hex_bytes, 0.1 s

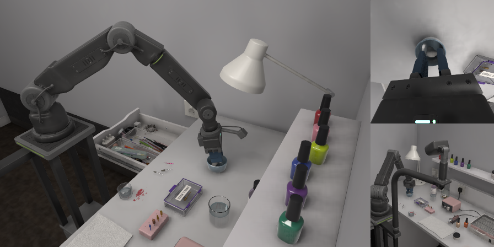R 75 611 738, 18 98 -2, -14 0 -99, 23. Camera 670, -3 54 84, 100 5 0

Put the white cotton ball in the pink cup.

7FF7F78437F97A981EC3C
